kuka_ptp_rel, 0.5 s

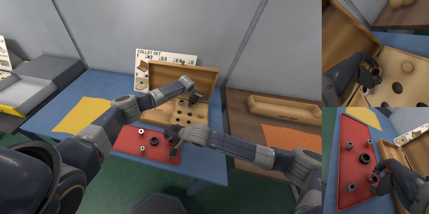R joints 30 62 -104 103 41 -51 31, 404 37 41, 0 0 -100, 58 81 0, 43, tips 15 17 124, 24 75 125, 6 75 125, -10 40 66, -22 39 59. L joints -3 70 -71 36 56 -49 11, 680 -43 64, -1 3 -100, -87 49 3, 33, tips 16 -22 124, 24 -69 125, 6 -70 125, -10 -43 56, -22 -42 51. Torso joints 647. Base. Head 14 49. Camera 111 19 645, 64 16 -75, 24 -97 0

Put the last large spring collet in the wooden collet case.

R: PTP_REL {A1 -0.08, A2 -0.08, A3 -0.01, A4 -0.06, A5 -0.11, A6 0.00, A7 0.05}
R: GRIP(26.5)
R: SET_thumb({thumb_x 0.1, thumb_y 5.2, thumb_z 0.1})
R: SET_index({index_x 0.0, index_y -6.3, index_z 0.4})
R: SET_middle({middle_x 0.0, middle_y -6.4, middle_z 0.4})
L: GRIP(44.7)
L: SET_thumb({thumb_x -2.7, thumb_y 24.4, thumb_z 4.7})
L: SET_index({index_x 1.7, index_y -17.0, index_z 2.8})
L: SET_middle({middle_x 0.8, middle_y -15.8, middle_z 2.7})
L: SET_ring({ring_x 0.2, ring_y 0.3, ring_z 1.7})
